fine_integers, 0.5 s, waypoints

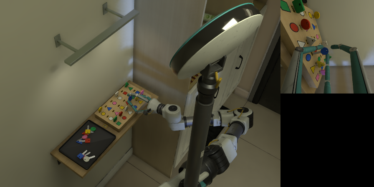R 665 -223 97, 94 26 -24, 35 -63 69, 32, tips 0 -23 200, 18 11 199, -19 12 200. Base. Camera -318 537 1514, 51 -43 -74, -62 -78 3
66493,-22329,9663,19458,11390,16968,3162,0,-2256,19978,1831,1070,19895,-1925,1232,20010,0,0,0

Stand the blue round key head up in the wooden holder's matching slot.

66524,-22347,8627,19429,11211,16728,1501,0,-1956,19878,1631,971,19895,-1525,832,19810,12,-17,3
